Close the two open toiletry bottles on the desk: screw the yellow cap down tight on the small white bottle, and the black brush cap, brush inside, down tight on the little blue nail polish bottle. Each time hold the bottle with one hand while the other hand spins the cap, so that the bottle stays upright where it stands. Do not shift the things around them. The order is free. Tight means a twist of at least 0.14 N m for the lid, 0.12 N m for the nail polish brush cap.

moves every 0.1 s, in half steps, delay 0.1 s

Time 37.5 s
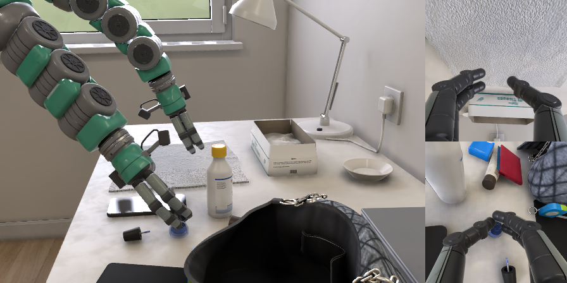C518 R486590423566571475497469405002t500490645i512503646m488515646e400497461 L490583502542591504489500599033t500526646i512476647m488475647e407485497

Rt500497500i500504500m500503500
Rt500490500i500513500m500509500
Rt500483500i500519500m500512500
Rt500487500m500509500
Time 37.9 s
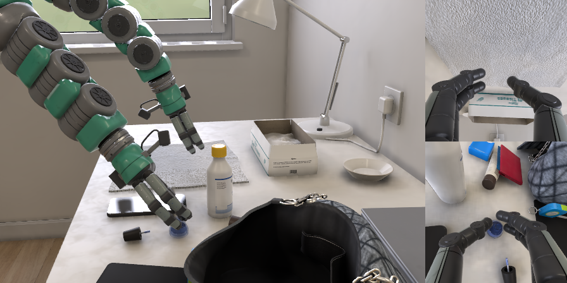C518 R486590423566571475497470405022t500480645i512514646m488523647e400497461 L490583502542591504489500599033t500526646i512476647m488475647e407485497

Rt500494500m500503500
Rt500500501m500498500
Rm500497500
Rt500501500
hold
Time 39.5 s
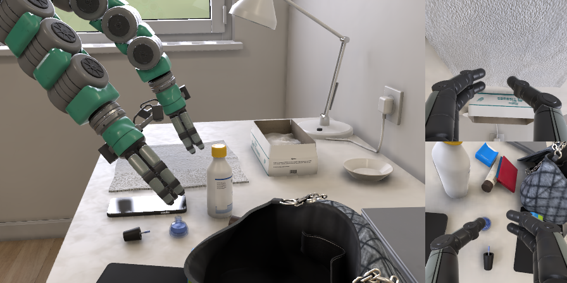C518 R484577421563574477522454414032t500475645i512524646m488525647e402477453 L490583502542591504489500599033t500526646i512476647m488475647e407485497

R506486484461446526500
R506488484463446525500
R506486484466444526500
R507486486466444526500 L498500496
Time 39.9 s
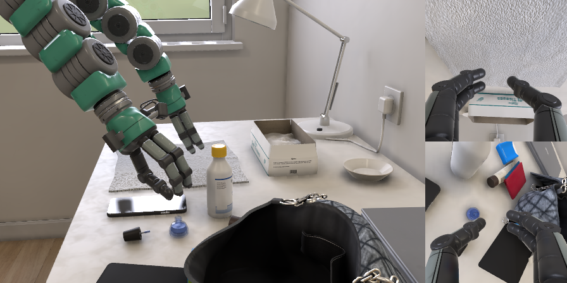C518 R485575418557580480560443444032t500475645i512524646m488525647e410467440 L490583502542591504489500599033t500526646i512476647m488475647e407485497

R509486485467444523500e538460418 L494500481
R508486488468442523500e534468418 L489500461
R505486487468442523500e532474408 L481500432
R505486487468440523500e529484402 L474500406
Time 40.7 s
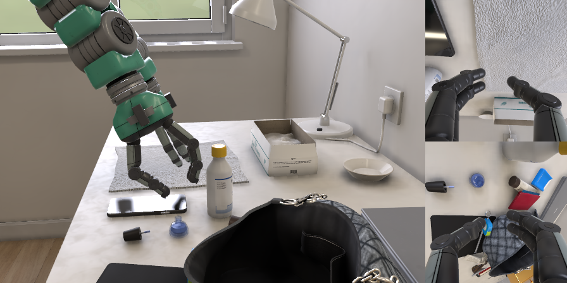C518 R487569412543589485587464534032t500475645i512524646m488525647e420459402 L482583475542590505489500599033t500526646i512476647m488475647e401481474

R506490489476436519500 L471500388
R508488488476438519500 L471500388
R507488490478436519500 L471500388
R502490490478434520500 L471500388
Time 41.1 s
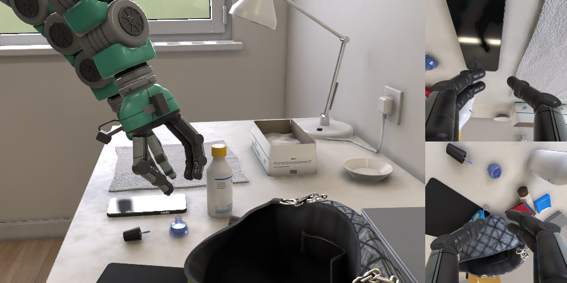C518 R488567409535593488565485574032t500475645i512524646m488525647e421462393 L475583452542591505489500599033t500526646i512476647m488475647e396481456

R505490491479434518500 L471500388
R503492492481434517500 L472500390
R504494494483434516500 L475500402
R506494493486432517500 L479500417
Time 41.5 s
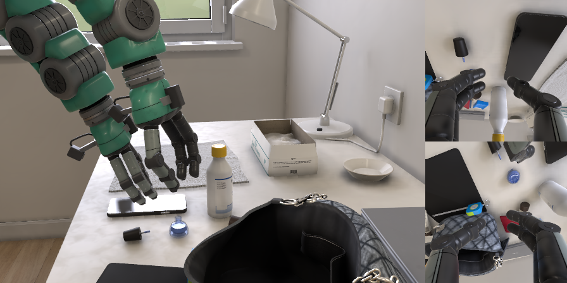C518 R489565408528596491525502597032t500475645i512524646m488525647e422464389 L469583429542591505489500599033t500526646i512476647m488475647e390483441

R505496496486432517500 L486498438
R504494494487432515500 L491500458
R501496497489432514500 L494502481
R503496497491432515500
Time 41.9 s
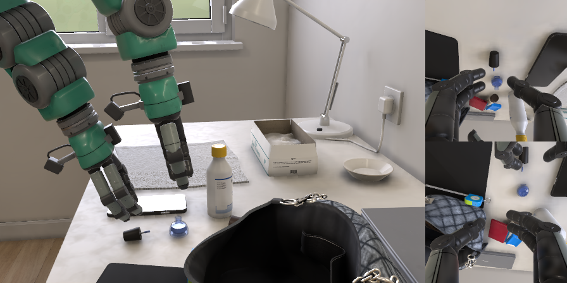C518 R489564407520598494476511596032t500475645i512524646m488525647e424466389 L466582417542591505489500599033t500526646i512476647m488475647e388484435

R505496496491432515500
R503498497491430515500
R505496496492430512500
R501498497495430513500
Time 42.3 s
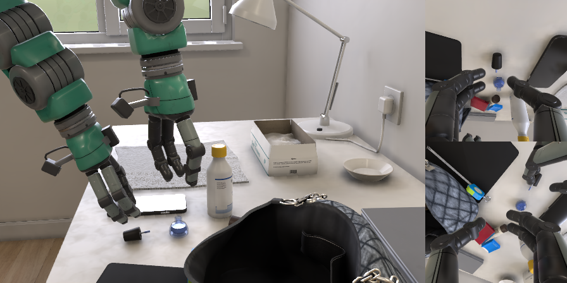C518 R490563406512599497432510573032t500475645i512524646m488525647e427467391 L466583417542591505489500599033t500526646i512476647m488475647e388484435

R502498495497432512500 L500500500
R503496497499434512500
R502496499500440509500
R503498497501448508500
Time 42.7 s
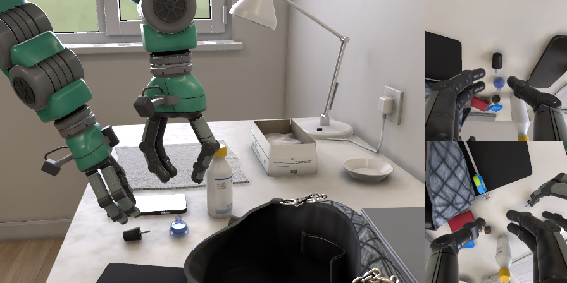C518 R490562405504600500406504533032t500475645i512524646m488525647e430468394 L466583417542591505489500599033t500526646i512476647m488475647e388484435

R503500497501462506500
R502502499500474504500
R500500500
R500498500500496500500
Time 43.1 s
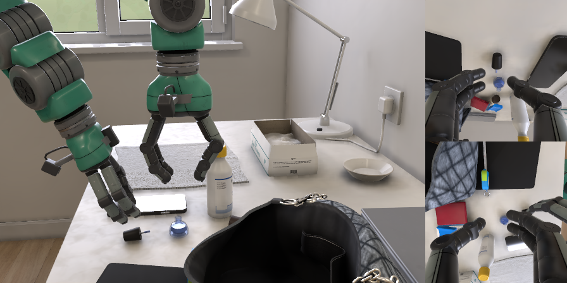C518 R490563405500600501400500509032t500475645i512524646m488525647e432468396 L466583417542591505489500599033t500526646i512476647m488475647e388484435

hold
hold
L500518500
L500534500
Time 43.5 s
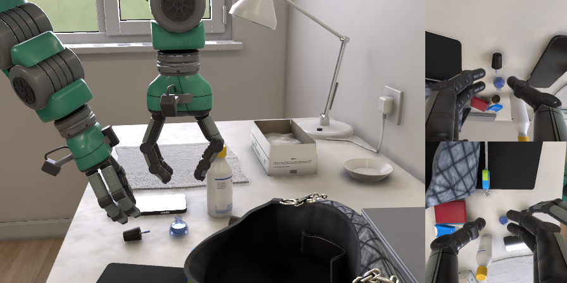C518 R490562405500600501400500508032t500475645i512524646m488525647e432468396 L466583417542591505489500599033t500526646i512476647m488475647e388485435

L500544500
L500540500
L500536500
L500528500
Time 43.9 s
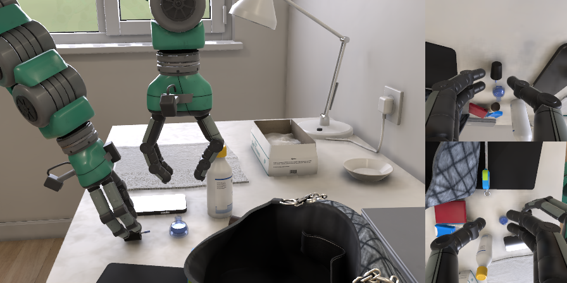C518 R490562405500600501400500508032t500475645i512524646m488525647e432468396 L466592417542591505489500599033t500526646i512476647m488475647e390491435

L500516500
L500504500500498500500
hold
hold
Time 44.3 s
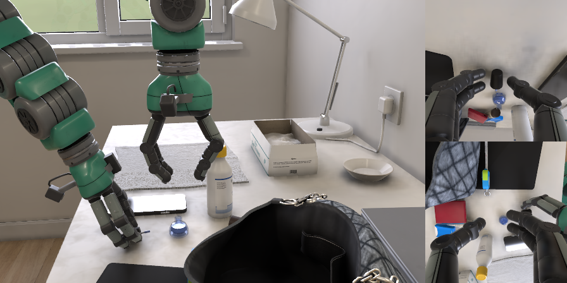C518 R490562405500600501400500508032t500475645i512524646m488525647e432468396 L465594417542591505488500599033t500526646i512476646m488475647e390492435

Lt500497500i500502500m500503500
Lt500494500i500505500m500505500
Lm500505500
Lt500494500m500505500
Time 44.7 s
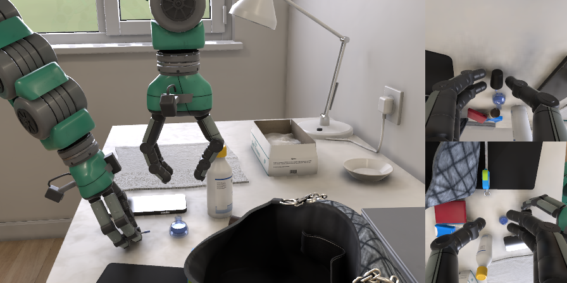C518 R490562405500600501400500508032t500475645i512524646m488525647e432468396 L465594417542591505488500599025t500521646i512478646m488479647e390492435

Lt500494500i500505500m500505500
Lt500494500m500505500
Lt500494500i500505500m500505500
Lt500500499i500505500m500500499
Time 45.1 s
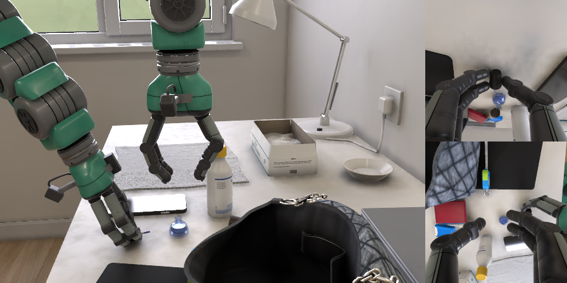C518 R490562405500600501400500508032t500475645i512524646m488525647e432468396 L465594417542591505488500599016t500516646i512482646m488483647e390492435

Li500505500m500500499
Lt500496499i500501500m500503499
Lt500490497i500503498m500507498
Lt500486495i500506497m500510497
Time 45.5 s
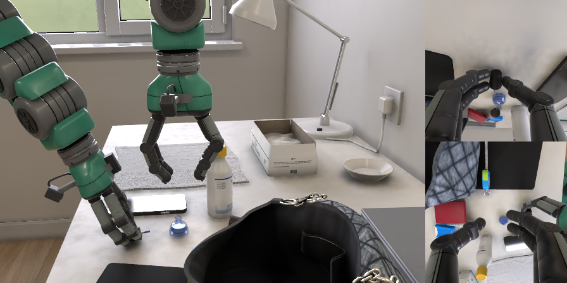C518 R490562405500600501400500508032t500475645i512524646m488525647e432468396 L465594417542591505488500599015t500515646i512483646m488483647e390492435

Lt500486495i500509497m500512497
Lm500512496
Lt500488495
hold
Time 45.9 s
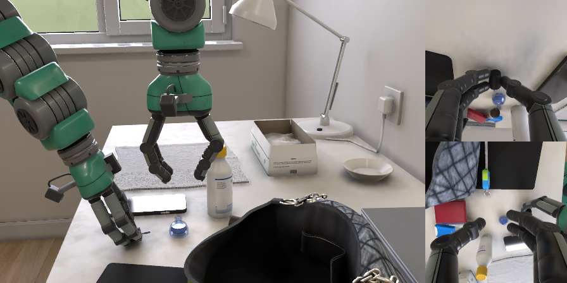C518 R490562405500600501400500508032t500475645i512524646m488525647e432468396 L465594417542591505488500599013t500514646i512484646m488483647e390492435

hold
L501482502
L501464502497498499500
L503454503486490497500t500490496i500507498m500510497
L507458506472478497500t500492497i500506498m500509497
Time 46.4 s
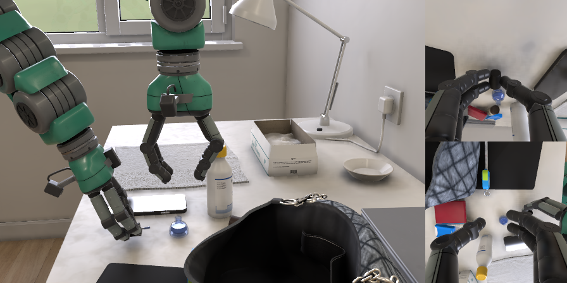C518 R490562405500600501400500508032t500475645i512524646m488525647e432468396 L466589418542591504487502599013t500514646i512484646m488483647e389487436

L508472509459468496500
L511482510449460498500
L510488513445458500500t500491496
L515488513444458501500
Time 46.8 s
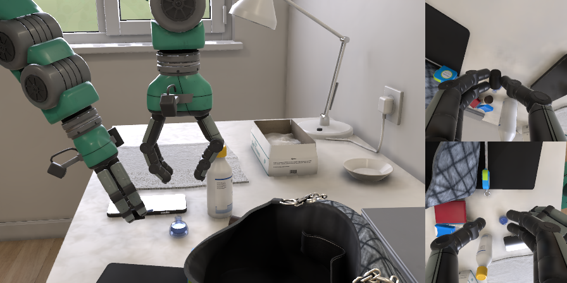C518 R490562405500600501400500508032t500475645i512524646m488525647e432468396 L468584419545588486464532588014t500514646i512484646m488483647e391481446

L515492515443460505500t500490496m500510497e520496581
L516492517442460508500t500489496i500508498m500511497e520506585
L519488518443460510500t500488495i500508497m500512496e518512590
R499500503 L515490515443464514500e515522594
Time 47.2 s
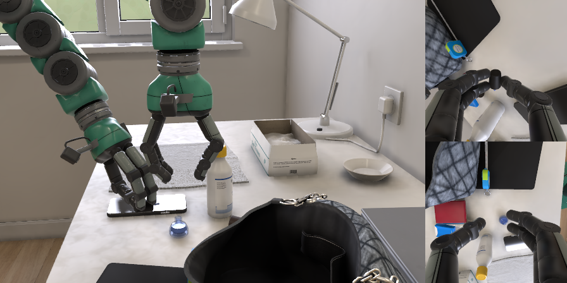C518 R490562405500600501400500508032t500475645i512524646m488525647e432468396 L472581422549579463438561549013t500514646i512484646m488483647e395481463

R497500514 L515492515442466517500t500489496i500507498m500510497e511532591
R495502528 L515492515442468517500t500488495i500508497m500511496
R492502543 L516490517443468519500
R491500550 L518490516442470521500
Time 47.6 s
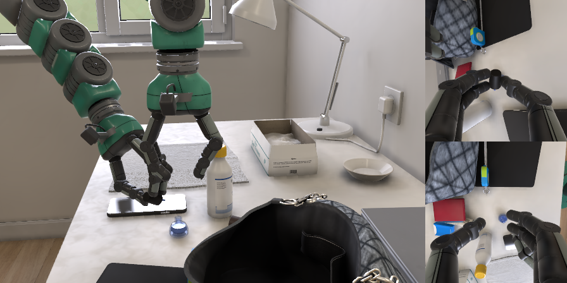C518 R489562409500600501400500508032t500475645i512524646m488525647e432468399 L474579424550569447424564512013t500514646i512484646m488483647e397488480

R493500544 L518490516439472525500
R497502532 L519490518440474526500
R497502519 L517490514440478528500
L516490511438480529500
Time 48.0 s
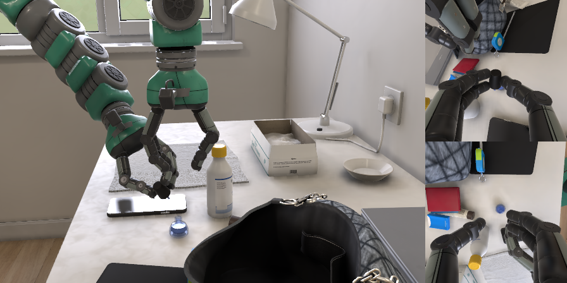C518 R488563417500600500400500508032t500475645i512524646m488525647e432467403 L478577427550553432415545472013t500514646i512484646m488483647e399498491

L514494511441482530500
L513496510445486528500
L514504498456490524500
L517516484466494517500
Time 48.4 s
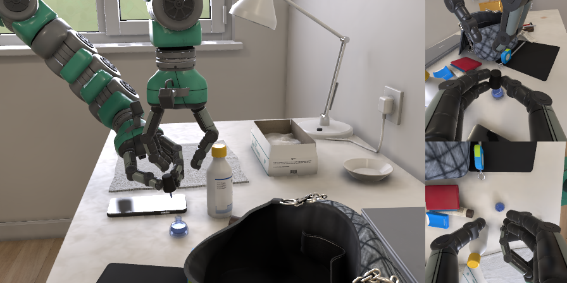C518 R488563417500600501400500508032t500475645i512524646m488525647e432467403 L481575429550535420414510451013t500514646i512484646m488483647e401509494

L517524475482498510500
L516518478
L509514485t500489496i500506498m500510496
Lt500491497i500505499m500509497
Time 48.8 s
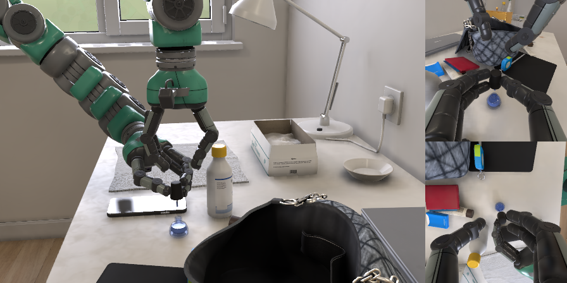C518 R488563417500600501400500508032t500475645i512524646m488525647e432467403 L484579424548530418414499449013t500514646i512484646m488483647e404516489

L500500500499498498500
Li500505498m500508497
hold
L499502498
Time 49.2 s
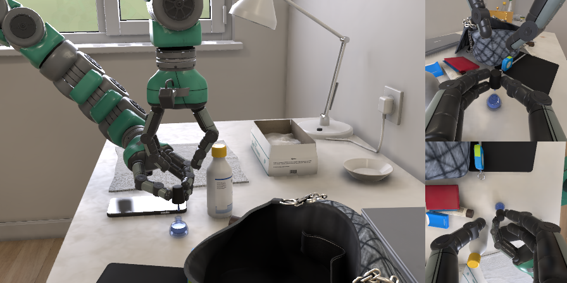C518 R488563417500600501400500508032t500475645i512524646m488525647e432467403 L484579424550529418414499448014t500515646i512484646m488483647e404516489

L497508499502500499500
L495516502504502498500
L497522503504502498500
L499522503
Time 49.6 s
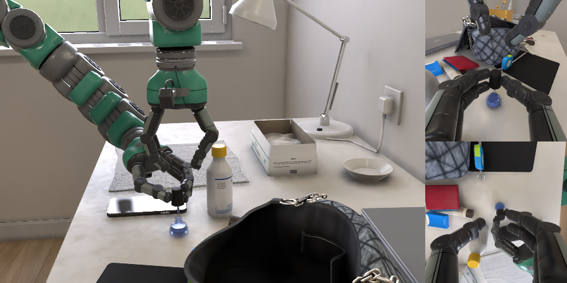C518 R488563417500600501400500508032t500475645i512524646m488525647e432467403 L484581425549530418414501449014t500514646i512484646m488483647e404518489

L499520498
L499518498
L500512500
hold
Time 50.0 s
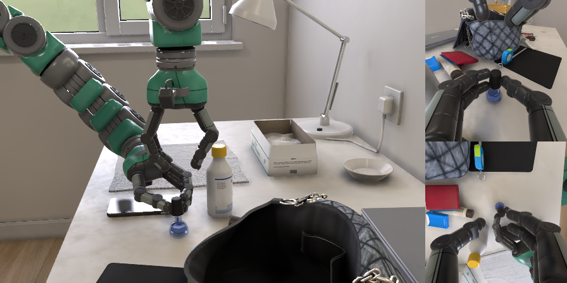C518 R488563417500600501400500508032t500475645i512524646m488525647e432467403 L484586424549530418414501449014t500514646i512484646m488483647e404521488

hold
hold
hold
hold
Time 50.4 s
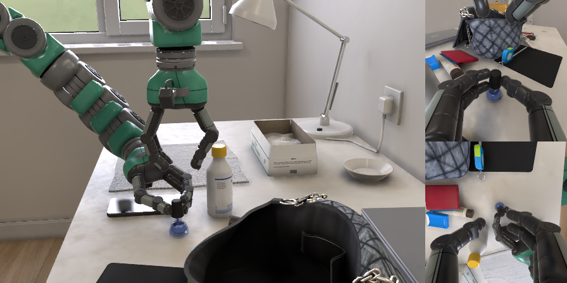C518 R488563417500600501400500508032t500475645i512524646m488525647e432467403 L484586425549530418414501449014t500514646i512484646m488483647e404521488

hold
hold
hold
L502502499
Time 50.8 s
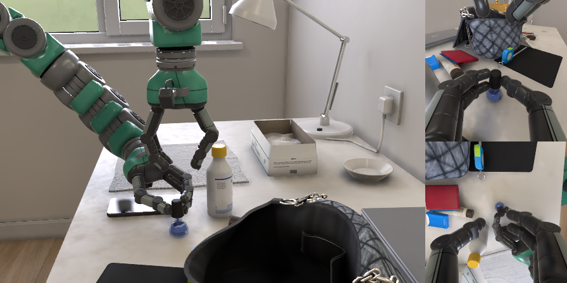C518 R488563417500600501400500508032t500475645i512524646m488525647e432467403 L484586425549530418414501449014t500514646i512484646m488483647e404521488

L502504499
hold
hold
hold
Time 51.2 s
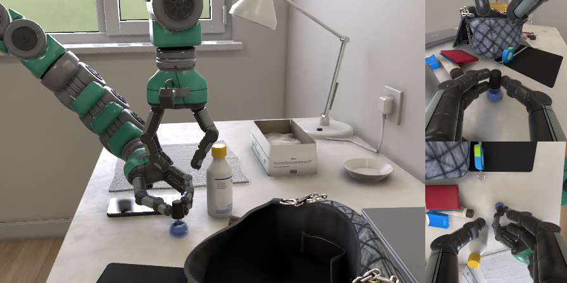C518 R488563417500600501400500508032t500475645i512524646m488525647e432467403 L484586425549530418414501449014t500514646i512484646m488483647e404521488

L500504500
L501508502
hold
hold
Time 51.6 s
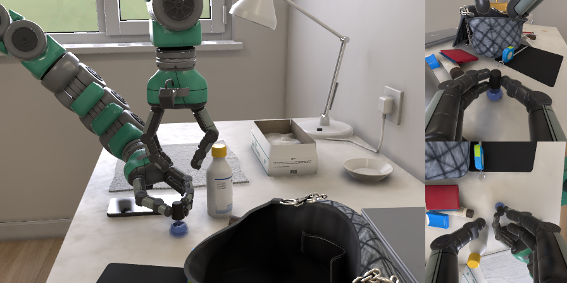C518 R488563417500600501400500508032t500475645i512524646m488525647e432467403 L484587425549530418414501449014t500514646i512484646m488483647e404522487

hold
hold
hold
hold
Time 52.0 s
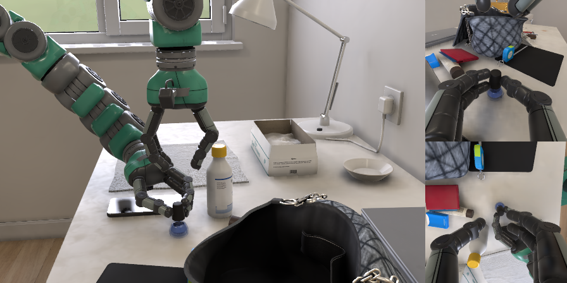C518 R488563417500600501400500508032t500475645i512524646m488525647e432467403 L484587425549530418414501449014t500514646i512484646m488483647e404522487

hold
Lt500495498i500503499m500504498
Lt500499500i500501500m500501500
Lt500501500i500499500m500499500
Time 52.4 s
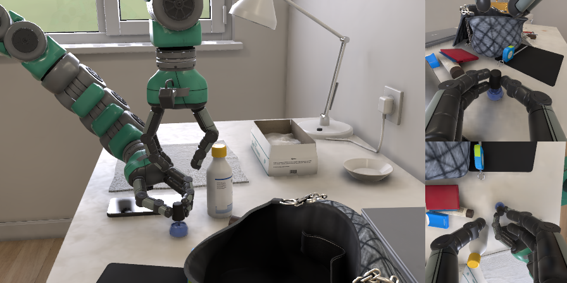C518 R488563417500600501400500508032t500475645i512524646m488525647e432467403 L484587425549530418414501449014t500515646i512484646m488483647e404522487

Lt500502500i500498500m500499500
Lt500502500i500497500m500498500
Lt500503500i500497500m500497500
Lt500509499i500492500m500492499
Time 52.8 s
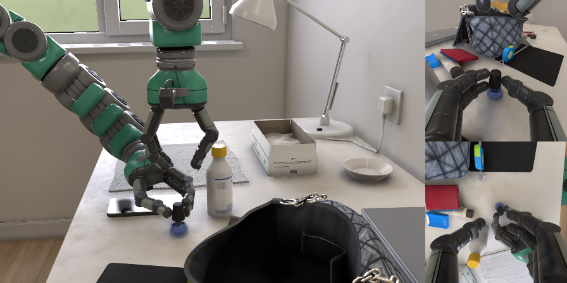C518 R488563417500600501400500508032t500475645i512524646m488525647e432467403 L484587425549530418414501449019t500517646i512481646m488481647e404522487

Lt500512499i500489500m500491499
Li500492500
Lt500505500i500497500m500497500
hold
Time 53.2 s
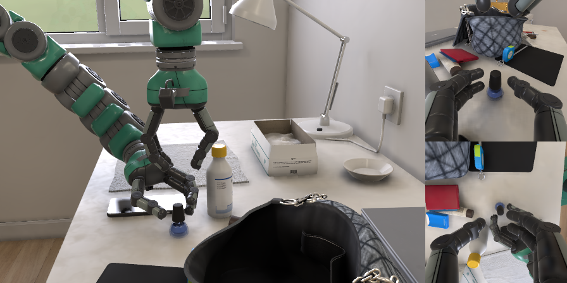C518 R488563417500600501400500508032t500475645i512524646m488525647e432467403 L484587425549530418414501449040t500529645i512472646m488472646e404522487

hold
L501502497504500498500
L501504497507502497500
L502506495512504493500
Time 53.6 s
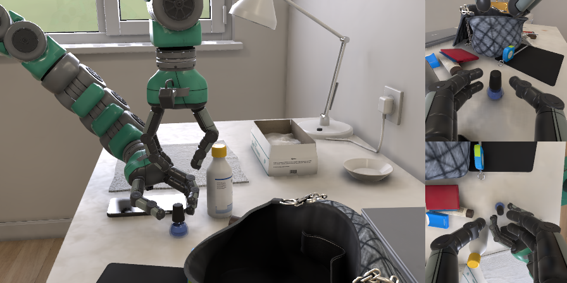C518 R488563417500600501400500508032t500475645i512524646m488525647e432467403 L484588425549531419414503449040t500529646i512472646m488472646e404522487

L504510494516506486500
L503512492518508486500
L502512495519508488500
L502512495513506490500
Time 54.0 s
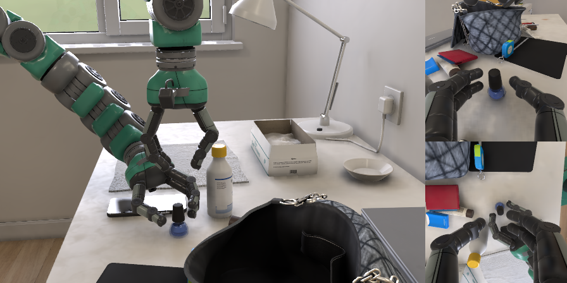C518 R488563417500600501400500508032t500475645i512524646m488525647e432467403 L485590423548536420412515454040t500529646i512472646m488472646e405522484

L500518496508504494500
L499520498
L500518500502500499500
L500514500
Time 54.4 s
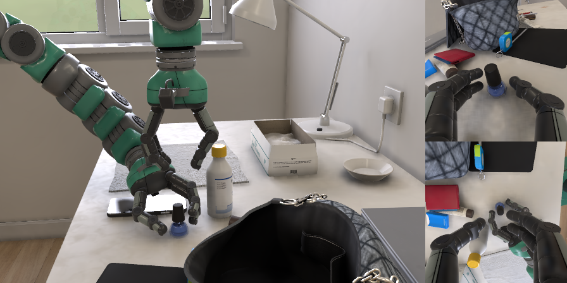C518 R488563417500600501400500508032t500475645i512524646m488525647e432467403 L485593423547538420412521458040t500529646i512472646m488472646e405524483

hold
hold
hold
Lt500490500i500484501m500507502
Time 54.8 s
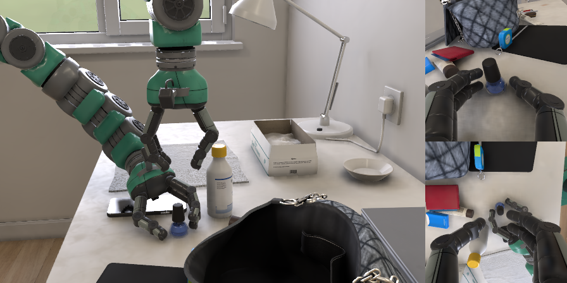C518 R488563417500600501400500508032t500475645i512524646m488525647e432467403 L485595423547538421412521458040t500529646i512472646m488472646e405525482

Lm500516496
Li500484501m500516496
Lt500495500i500488499m500516495
Lt500491498m500515494
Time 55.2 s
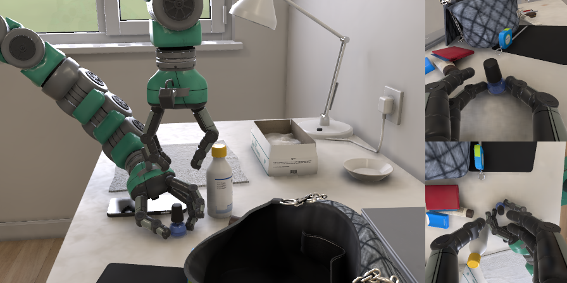C518 R488563417500600501400500508032t500475645i512524646m488525647e432467403 L485595423547538421412521458039t500524647i512455648m488480646e405525482

Lt500486496m500515494
Lt500482494m500515494
Lt500479492
Lt500477491
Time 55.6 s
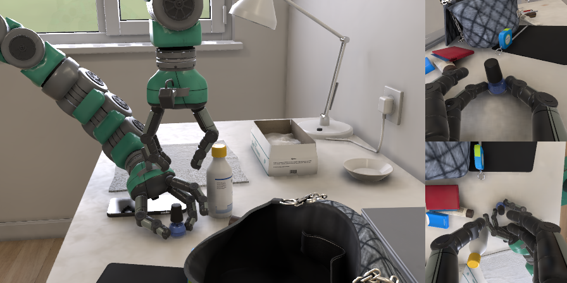C518 R488563417500600501400500508032t500475645i512524646m488525647e432467403 L485595423547538421412521458040t500521646i512449647m488480646e405525482

Lt500478490
hold
hold
R498514505
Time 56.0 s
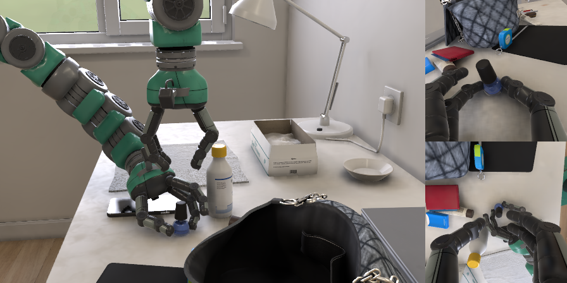C518 R488563417500600501400500508032t500475645i512524646m488525647e432467403 L485595423547538421412521458036t500515644i512449647m488474647e405525482

R497532512
R494552520
R492562526
R490564522498500501500
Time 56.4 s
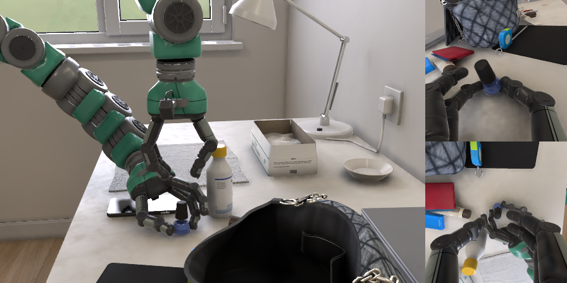C518 R487570420500600501400500508032t500475645i512524646m488525647e434472405 L485595423548538421412521458036t500514643i512449647m488473647e405525482

R494556516
R497544508
R497532503
R498516501
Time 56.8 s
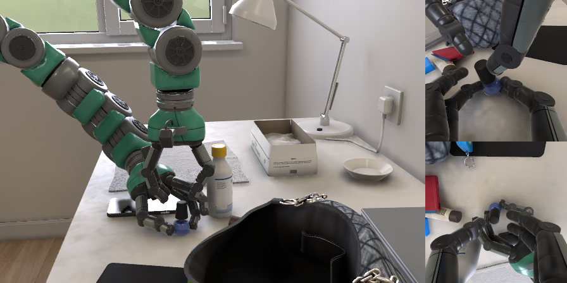C518 R486581423499600500400499508032t500475645i512524646m488525647e436477407 L485595423547538421412521458036t500514643i512449647m488473647e405525482

hold
hold
hold
R502500499
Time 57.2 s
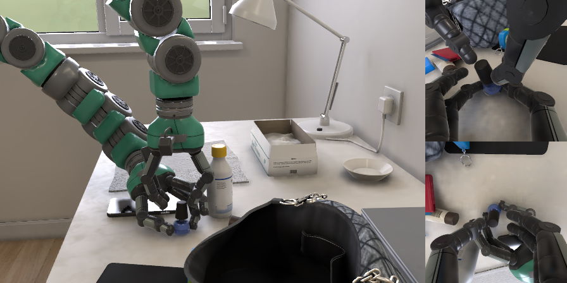C518 R486582423500600500400500508032t500475645i512524646m488525647e436478407 L485595423547538421412521458036t500514643i512449647m488473647e405525482

R503504501
R504510505501502497500
R504514505
R503516503
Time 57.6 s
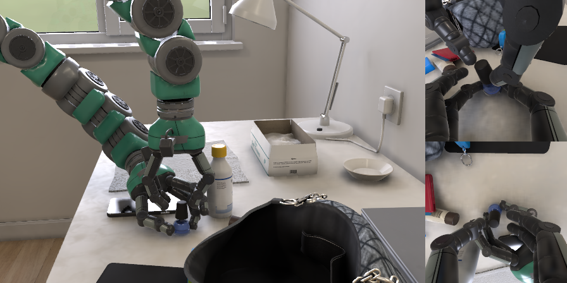C518 R487584424500600500400500509032t500475645i512524646m488525647e436479408 L485595423547538421412521458036t500514643i512449647m488473647e405525482

R503514501
hold
hold
hold
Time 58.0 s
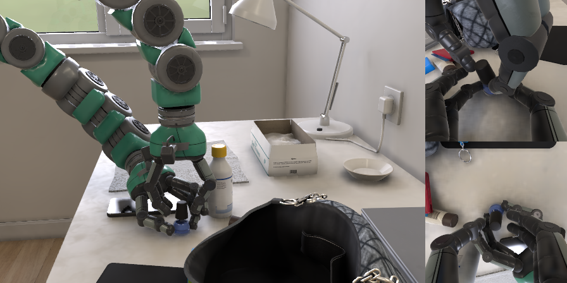C518 R487586424501600500400501509032t500475645i512524646m488525647e437480408 L485595423547538421412521458036t500514643i512449647m488473647e405525482

Rt500504500i500496500m500495500
hold
Rt500504500i500496500m500495500
Rt500504500i500496500m500495500
